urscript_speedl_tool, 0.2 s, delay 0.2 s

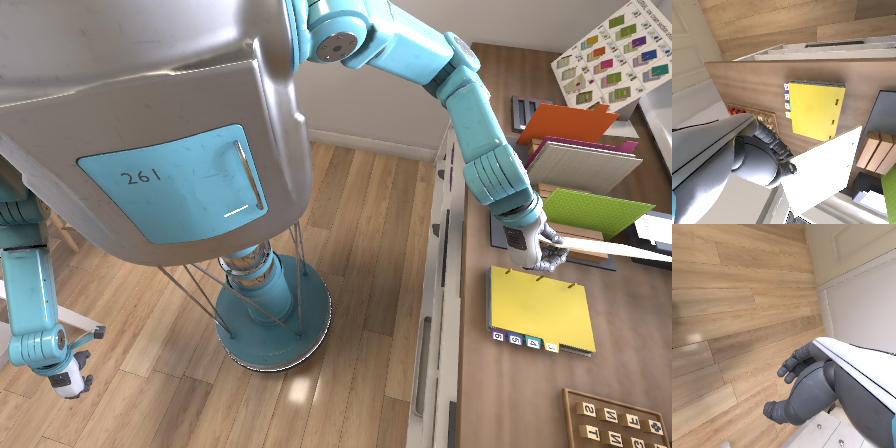R -626 845 124, -36 84 41, 6 46 -89, 40, tips 15 19 125, 21 74 125, 4 75 126. L 388 480 270, 92 34 18, 11 -69 72, 0, tips 15 -41 124, 20 -53 125, 4 -53 125. Base. Camera 1464, 0 84 55, 100 0 0

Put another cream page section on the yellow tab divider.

speedl(in_tool([0.000, 0.000, 0.000, 0.00, 0.00, 0.00]), a=5) # right
rq_move(147) # right
set_thumb([0.000, 0.000, 0.000]) # right
set_index([0.000, 0.000, 0.000]) # right
set_middle([0.000, 0.000, 0.000]) # right
speedl(in_tool([0.019, -0.184, -0.074, -0.41, -0.05, 0.55]), a=5) # left
rq_move(254) # left
set_thumb([0.000, 0.000, 0.000]) # left
set_index([0.000, 0.000, 0.000]) # left
set_middle([0.000, 0.000, 0.000]) # left
set_base([0.000, 0.000, 0.00])
